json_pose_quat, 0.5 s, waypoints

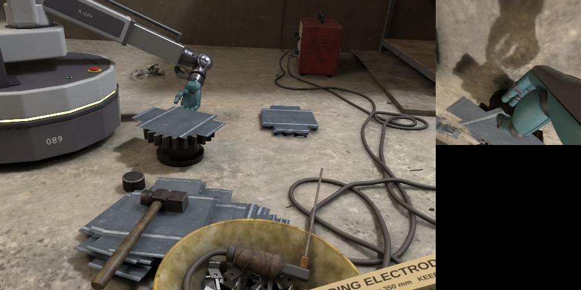R 429 -307 117, -84 -55 0, 1 -1 -100, 22, tips 15 29 122, 21 65 123, 4 67 123, -12 67 120, -28 68 108. Camera -172 -1396 558, 53 73 -43, 81 -58 2
{"arm": {"position": [0.429, -0.307, 0.117], "rotation": [0.333, -0.341, -0.621, 0.622], "gripper": 0.022, "thumb": [0.015, 0.029, 0.122], "index": [0.021, 0.065, 0.123], "middle": [0.004, 0.067, 0.123], "ring": [-0.012, 0.067, 0.120], "little": [-0.028, 0.068, 0.108]}}

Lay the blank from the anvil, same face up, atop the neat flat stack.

{"arm": {"position": [0.398, -0.328, 0.119], "rotation": [0.332, -0.341, -0.622, 0.622], "gripper": 0.007, "thumb": [0.015, 0.037, 0.122], "index": [0.021, 0.057, 0.122], "middle": [0.004, 0.059, 0.123], "ring": [-0.012, 0.056, 0.120], "little": [-0.028, 0.059, 0.108]}}
